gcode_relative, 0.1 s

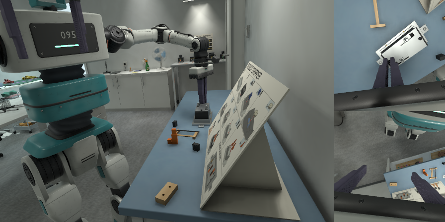R 300 -115 363, 0 0 -100, 0 100 0, 128. L 345 481 74, 0 0 -100, -9 -100 0, 7. Base. Camera 811 -336 351, -62 72 -32, 78 62 -10

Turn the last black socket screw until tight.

T2 G91 G1 X0.0 Y0.0 Z0.0 A0.0 B0.0 C2.4 S22.0
